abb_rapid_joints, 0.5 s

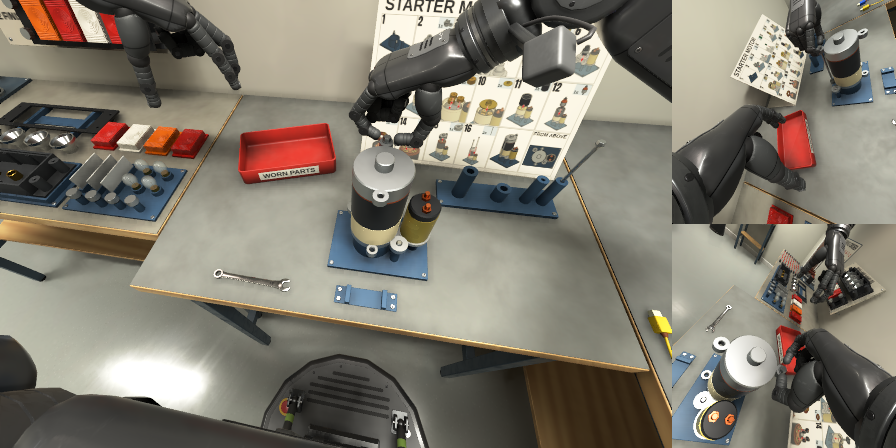R joints 101 33 -69 104 105 -68 -10, 441 6 1018, 1 12 -99, 13 99 12, 9, tips 18 30 106, 18 62 108, 7 44 65, -10 42 57, -22 42 52. L joints 105 66 -63 101 111 -86 -14, 458 277 1064, 0 -1 -100, -57 82 -1, 94, tips 15 8 124, 24 -101 125, 6 -102 125, -10 -41 66, -21 -39 59. Torso joints 196. Base. Camera 139 15 1266, 53 12 -84, 17 -98 -3
T_ROB_R: MoveAbsJ [100.8,32.7,-69.0,103.5,105.4,-68.2,-10.1], vmax, fine, tool0;
T_ROB_R: g_MoveTo 8.5;
T_ROB_R: Set_thumb [17.6,29.5,106.3];
T_ROB_R: Set_index [18.4,61.9,108.3];
T_ROB_R: Set_middle [6.7,44.2,64.5];
T_ROB_R: Set_ring [-9.6,42.3,57.3];
T_ROB_R: Set_little [-22.2,41.8,51.8];
T_ROB_L: MoveAbsJ [105.5,66.3,-63.2,101.2,110.6,-85.7,-14.1], vmax, fine, tool0;
T_ROB_L: g_MoveTo 94.3;
T_ROB_L: Set_thumb [14.9,7.8,124.2];
T_ROB_L: Set_index [24.0,-101.4,125.4];
T_ROB_L: Set_middle [6.1,-101.6,125.1];
T_ROB_L: Set_ring [-9.6,-40.7,66.1];
T_ROB_L: Set_little [-20.9,-39.5,59.4];
Set_torso [195.9];
Set_base [0.0,0.0,0.0];

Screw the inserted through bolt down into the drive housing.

T_ROB_R: MoveAbsJ [98.2,13.2,-63.9,71.5,126.4,-104.1,-68.8], vmax, fine, tool0;
T_ROB_R: g_MoveTo 7.0;
T_ROB_R: Set_thumb [17.6,30.8,106.6];
T_ROB_R: Set_index [17.4,62.9,108.3];
T_ROB_R: Set_middle [5.7,43.1,73.8];
T_ROB_R: Set_ring [-9.6,40.3,63.2];
T_ROB_R: Set_little [-21.5,38.7,58.7];
T_ROB_L: MoveAbsJ [105.5,66.3,-63.2,101.3,110.7,-85.8,-14.0], vmax, fine, tool0;
T_ROB_L: Set_thumb [14.9,7.7,124.3];
T_ROB_L: Set_index [23.9,-100.9,125.3];
T_ROB_L: Set_middle [6.1,-101.8,125.1];
T_ROB_L: Set_ring [-9.6,-40.8,66.2];
T_ROB_L: Set_little [-20.7,-39.5,59.4];
Set_base [0.1,-0.1,0.0];
